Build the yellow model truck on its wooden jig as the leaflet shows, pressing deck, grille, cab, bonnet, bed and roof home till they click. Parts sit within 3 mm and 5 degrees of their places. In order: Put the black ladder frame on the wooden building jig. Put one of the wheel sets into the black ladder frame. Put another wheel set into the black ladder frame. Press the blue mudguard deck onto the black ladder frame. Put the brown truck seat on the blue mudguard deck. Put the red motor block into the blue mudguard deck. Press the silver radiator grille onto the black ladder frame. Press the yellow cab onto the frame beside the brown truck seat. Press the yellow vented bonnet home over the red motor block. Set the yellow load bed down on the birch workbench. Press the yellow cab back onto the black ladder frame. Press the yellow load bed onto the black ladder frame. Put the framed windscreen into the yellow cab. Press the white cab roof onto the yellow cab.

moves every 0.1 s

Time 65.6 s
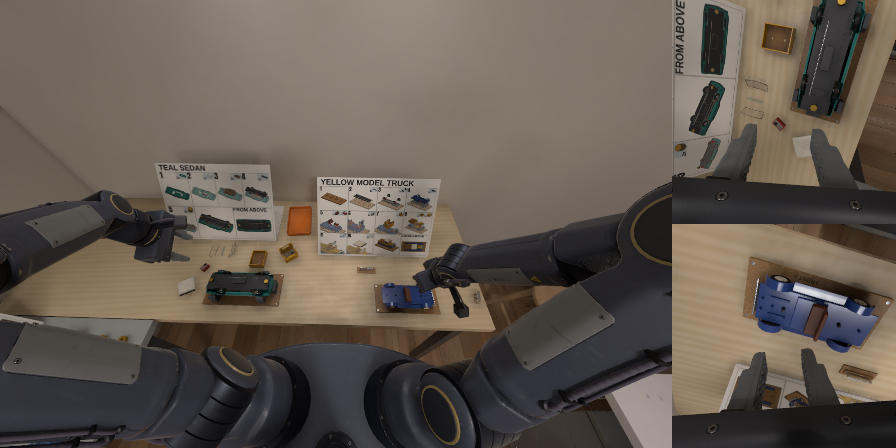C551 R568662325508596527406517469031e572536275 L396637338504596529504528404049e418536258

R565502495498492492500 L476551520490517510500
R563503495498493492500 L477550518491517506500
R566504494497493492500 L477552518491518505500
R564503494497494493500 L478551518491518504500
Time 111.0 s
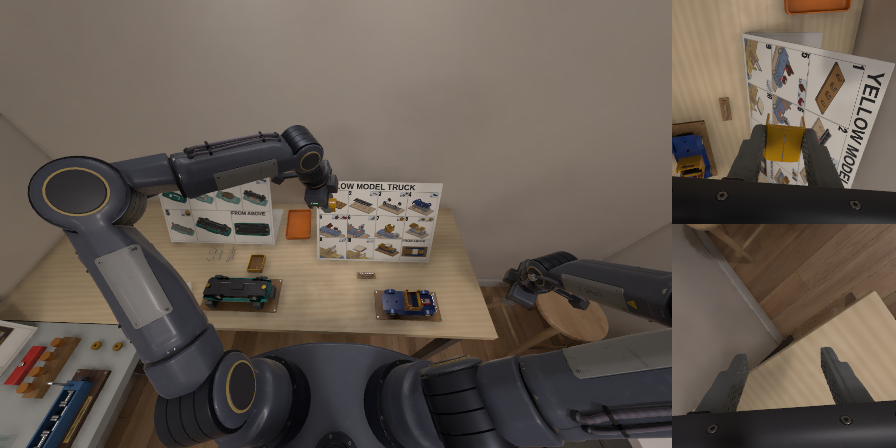C551 R626666320525594521445532423066e602550259 L493621366520594527509471595033e415557308

hold
hold
hold
L501500498
L510503493
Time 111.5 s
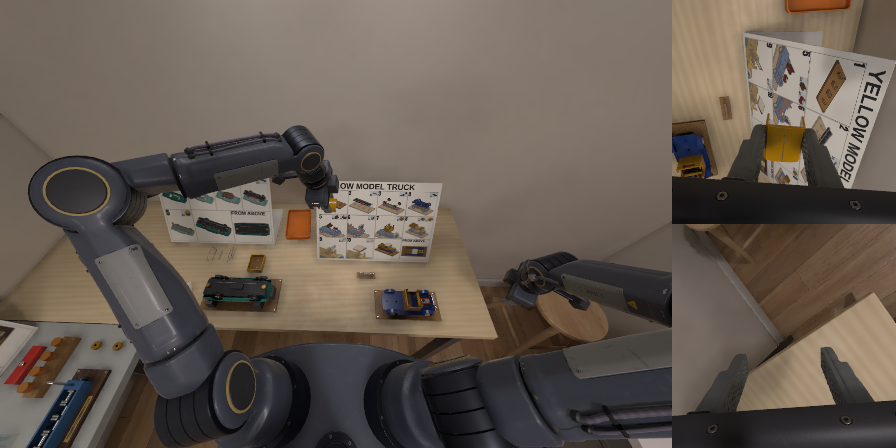C551 R626666320525594521445532423066e602550259 L493621366520594527509471595033e415557308

L521508486499499499500
L534513478498499499500
L544517473498499499500
L549519470498499499500e534504518
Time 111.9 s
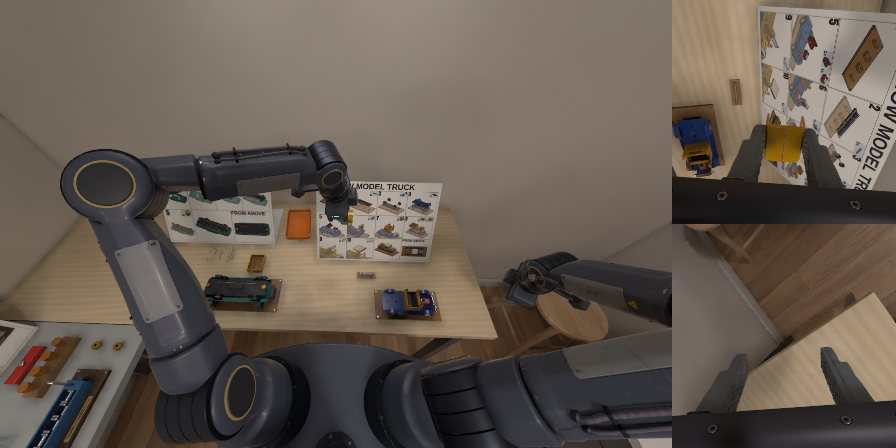C551 R626666320525594521445532423066e602550259 L507627358520595525508473596033e424557313

L551520469498499498500e537507518
L549521469497499499500e541508517
L548523469496499499500e545510516
L547526470495499500500e546514515
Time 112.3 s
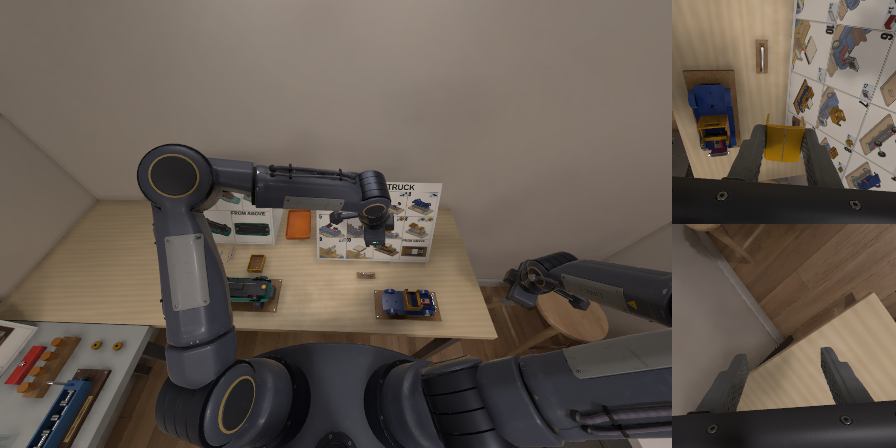C551 R626666320525594521445532423066e601550259 L529637344521596521506477597033e442560320

L545530471494499501500e548518513
L544532471493499502500e550521511
L543533471493499502500e550524509
L542534471492499502500e550528506
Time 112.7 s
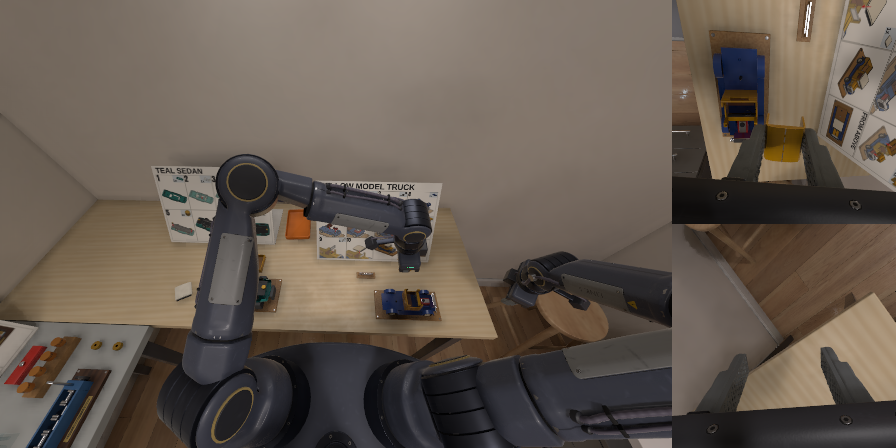C551 R626666320525594521445532423066e601550259 L549650332518598512505487599033e463569325

L542536472492499502500e549530502
L539539474493499502500e546532499
L532540478494499501500e540533498
L519535486e526527499
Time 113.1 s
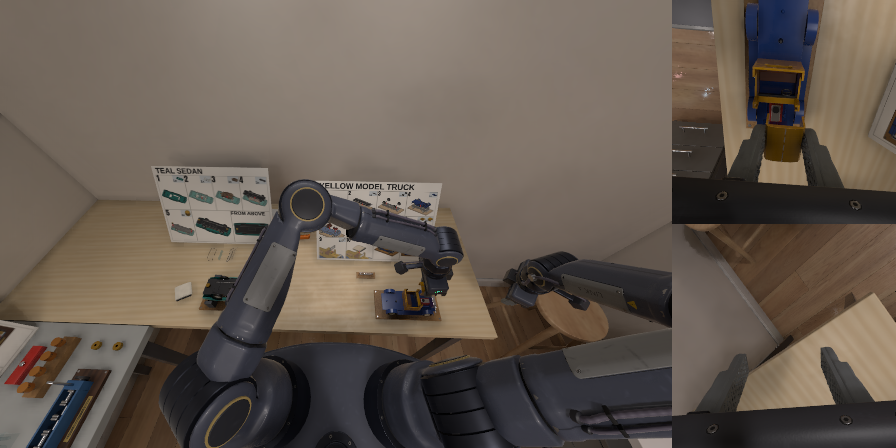C551 R625666320525594521445532423066e601550259 L565668321514599501503499600033e483583325

L507526494499500500500
L501514499
hold
hold
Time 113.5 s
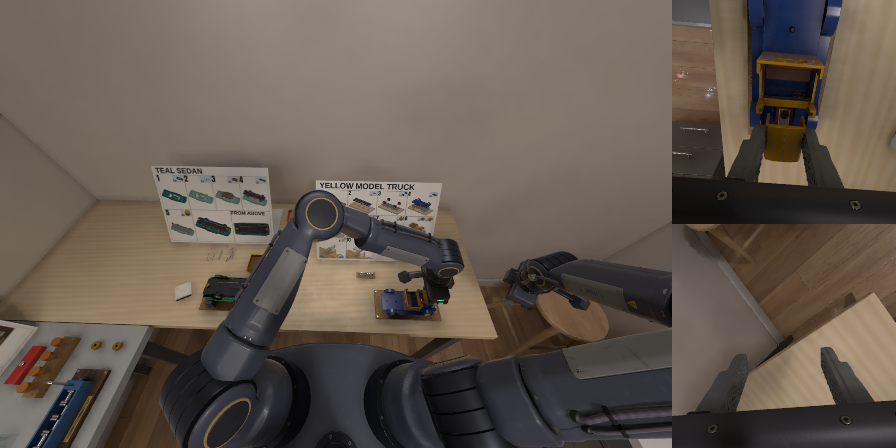C551 R625666320525594521445532423066e601549259 L568675320514599500503500600033e487588325

hold
L498503499
L498507499
L498508499
L498507499
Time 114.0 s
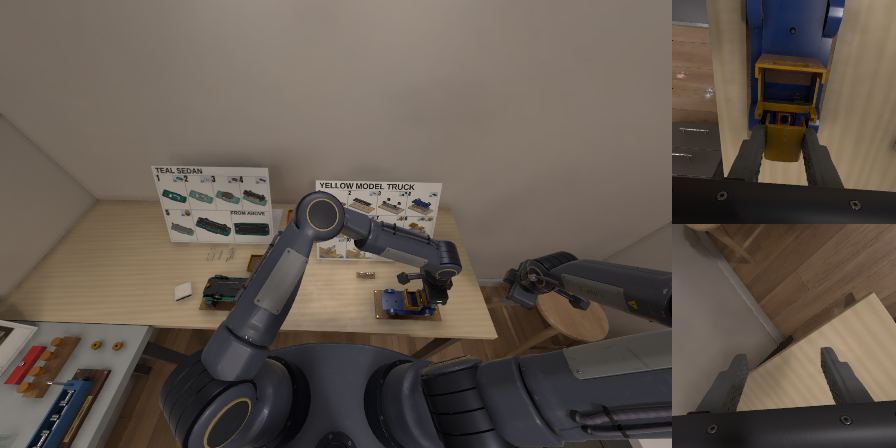C551 R625666320525594521445532423066e601549259 L567678320514599500503500600033e487589325

L499507499
L499507500
L499508500
L499508499
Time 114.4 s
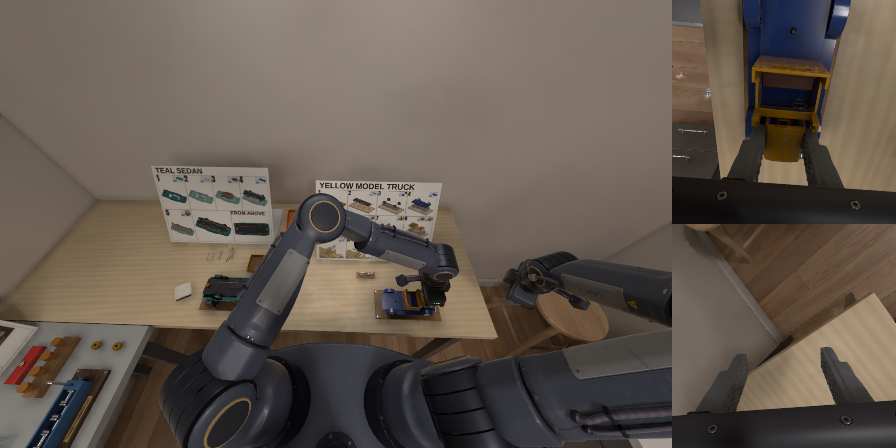C551 R625666320525594521445532423066e601549259 L567681320514599499503500600033e488590326

L499507499
L499506499
L499505499
L499504499
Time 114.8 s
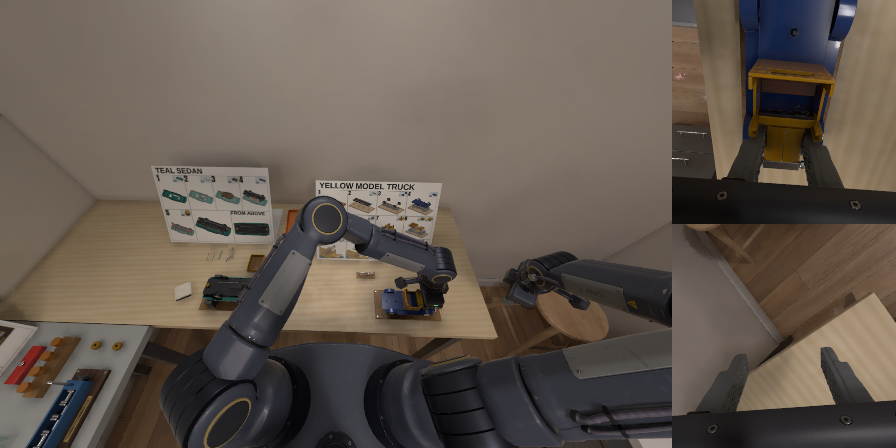C551 R625666320525594521445532423066e601549259 L567684320514599500503500600033e489592326

L499504499
L499504499
hold
hold
L498500499
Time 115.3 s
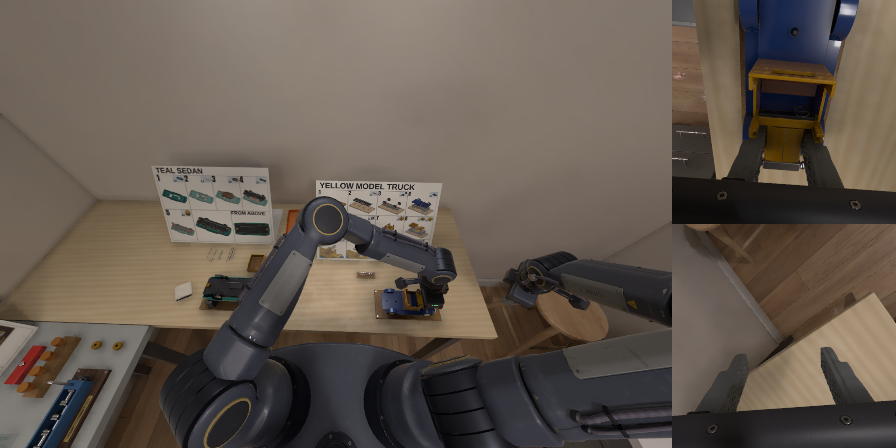C551 R626666321525594521445532423066e601550259 L568684320514599500503500600033e489592326

L498496499
L498495499
hold
hold
hold
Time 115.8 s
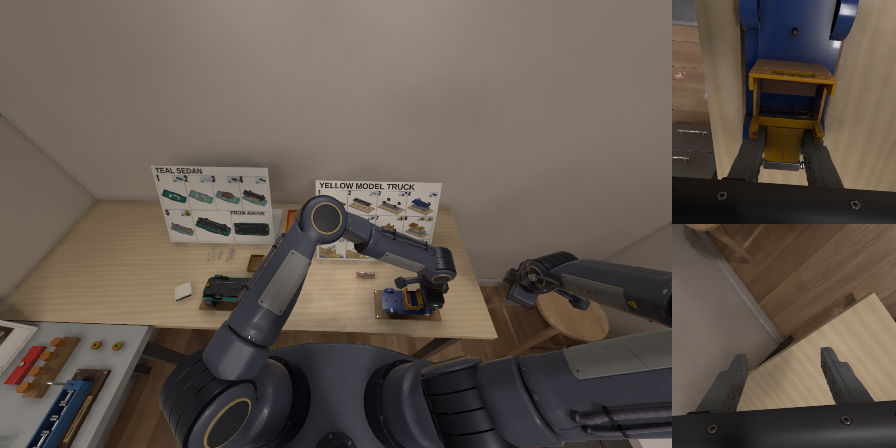C551 R625665320525594521445532423066e601549259 L567684320514599500503500600033e488591326

L499500499
L499502499500500500514
L499502499500500500513
hold
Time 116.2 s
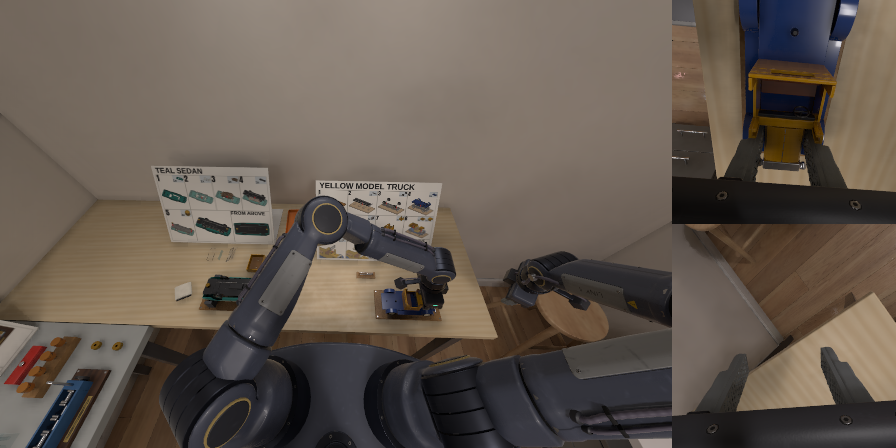C551 R625665320525594521445532423066e601549259 L568684320514599500503500600044e489592326

hold
hold
hold
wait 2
L498488499
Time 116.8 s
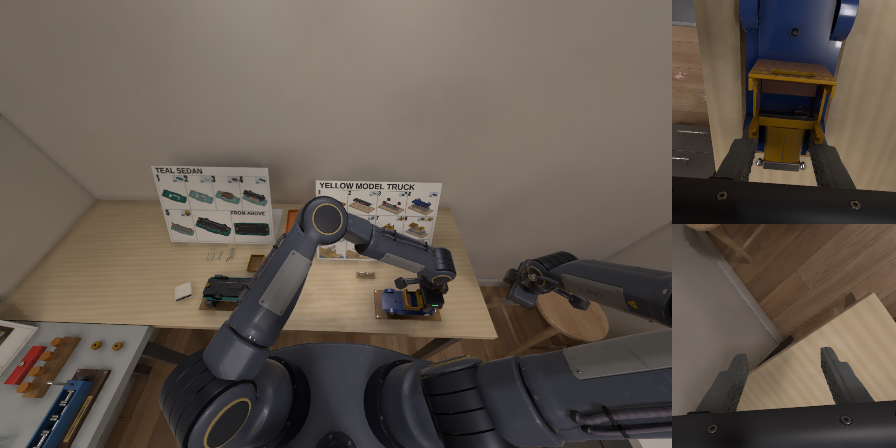C551 R625666320525594521445532423066e601549259 L567684320514599499503500600046e489592326

L494476500501501500500e491488501
L481470505503506500500e479481505
L466472510504510500526e467477508
L449480514506514501500e457476509
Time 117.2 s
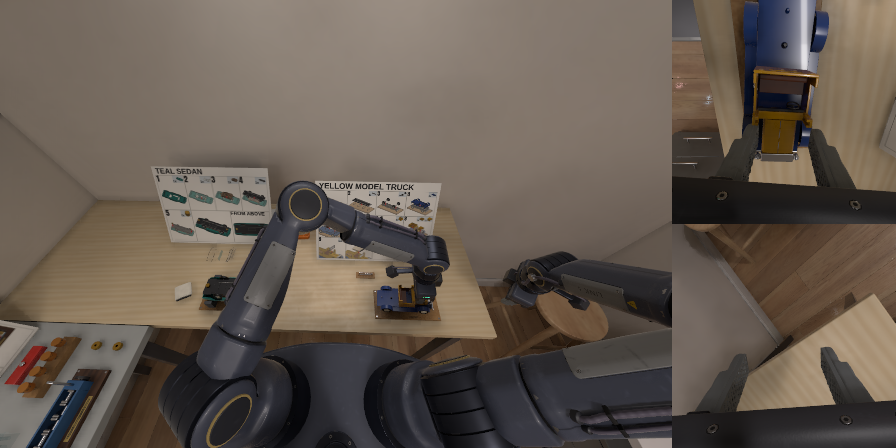C551 R625666321525594521445532423066e601550259 L557673323514599503513495599047e480584328

L443489516507517501500e452480508
L442491516508518502500e451481505
L443493515507517502500e451483502
L443493515507517502500e450484499
